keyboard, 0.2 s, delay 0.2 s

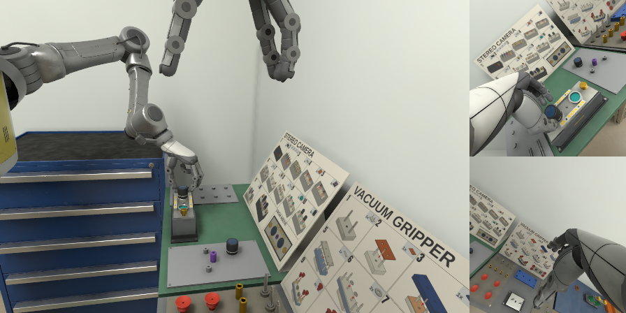R -10 11 340, 0 100 0, 98 0 19, 104, tips 9 -10 133, 25 112 135, 7 113 135, -11 113 131. L -147 396 850, 0 100 -2, -100 0 7, 40, tips 14 -22 134, 26 -79 136, 7 -79 135, -11 -44 71. Base. Camera 509, 1 32 95, 100 -4 0

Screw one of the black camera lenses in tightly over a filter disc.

R> d1 f1 s1 L> f1 q19
